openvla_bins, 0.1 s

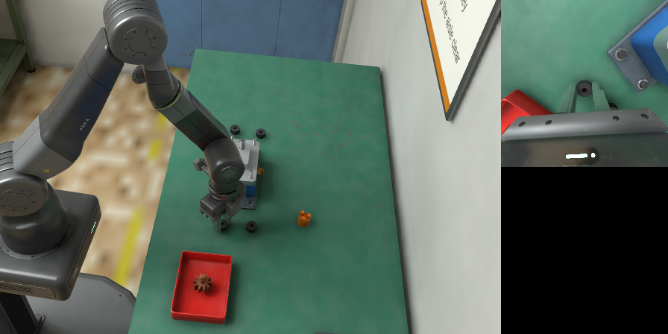R -70 138 1408, -6 66 75, 67 -52 52, 26. Base. Camera 1175, 6 -66 -75

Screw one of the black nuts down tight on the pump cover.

128 125 125 128 128 128 0 128 128 128
